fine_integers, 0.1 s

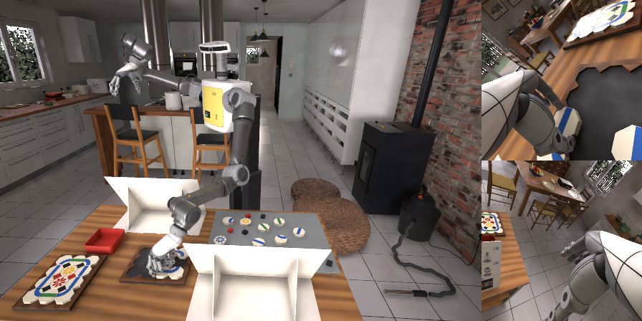R 549 -120 1444, 0 0 -100, 100 0 0, 104, tips 9 -10 133, 25 112 135, 7 113 135, -11 113 131. L 684 534 882, 7 2 -100, -99 -15 -7, 31, tips 13 -17 134, 16 -81 136, 7 -48 68, -11 -47 60. Base. Camera 893 1291 1609, -56 -74 -37, -80 60 1
54942,-11965,144420,22212,22216,-42,10370,876,-995,13308,2490,11223,13492,653,11267,13535,-1139,11307,13135,68388,53352,88166,-23317,20126,-667,3111,1315,-1739,13383,1597,-8119,13553,687,-4822,6762,-1066,-4712,6017,0,0,0

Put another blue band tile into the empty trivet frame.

54940,-11947,144425,22214,22217,-57,10370,876,-993,13309,2491,11221,13493,654,11266,13535,-1140,11305,13136,68394,53358,88149,-23315,20123,-673,3235,1315,-1638,13383,1604,-8231,13556,688,-4825,6754,-1064,-4647,6043,3,4,3
